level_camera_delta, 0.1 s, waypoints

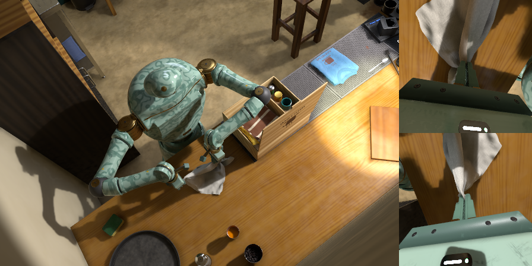R -316 1533 496, 19 98 10, 61 -4 -79, 2. L -161 1585 617, -11 99 -13, -61 4 79, 3. Base. Camera 1650, -13 89 44, 99 15 0

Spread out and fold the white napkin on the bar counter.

R500500500499500499498 L498513500501500499503 B500500500
